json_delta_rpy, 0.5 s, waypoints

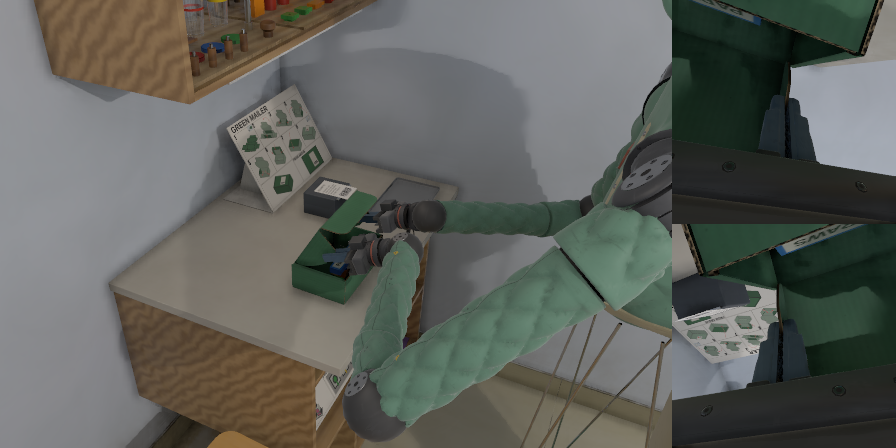R 764 -188 129, 94 -6 -34, 8 99 6, 2. L 758 13 126, 93 10 -34, -13 99 -6, 2. Base. Camera 151 1107 1048, 40 -74 -55, -88 -48 1

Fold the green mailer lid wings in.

{"right": {"position": {"x": -9.6, "y": 0.4, "z": -23.6}, "rotation": {"roll": 0.3, "pitch": -13.0, "yaw": -0.4}, "grip": 0.00}, "left": {"position": {"x": -8.6, "y": 0.0, "z": -22.2}, "rotation": {"roll": 0.2, "pitch": -13.2, "yaw": -0.1}, "grip": 0.00}, "base": {"forward": -0.1, "left": 0.0, "turn_left": 0.0}}
